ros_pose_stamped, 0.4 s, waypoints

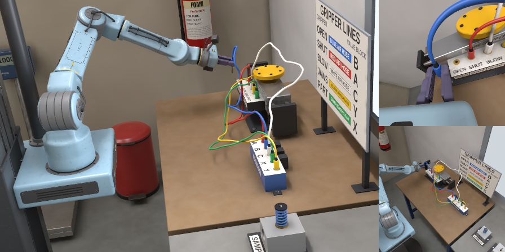R 627 360 167, 94 -2 -34, -8 -98 -17, 13. Camera 370 -1591 870, 4 90 -43, 99 -9 -11
pose: {position: {x: 0.6271, y: 0.3602, z: 0.1665}, orientation: {x: -0.813, y: 0.081, z: -0.575, w: 0.047}}
gripper: {position: 0.0133}

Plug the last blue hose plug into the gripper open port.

pose: {position: {x: 0.6457, y: 0.3495, z: 0.1599}, orientation: {x: -0.794, y: 0.007, z: -0.608, w: 0.004}}
gripper: {position: 0.0000}
